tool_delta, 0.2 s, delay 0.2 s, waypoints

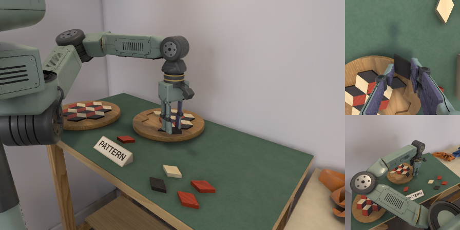R 9 336 723, 0 100 -1, -80 0 -60, 33. Base. Camera 1270, 1 38 92, 100 -3 0

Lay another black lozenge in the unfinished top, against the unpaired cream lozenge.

R462492500500500481492 B500500500
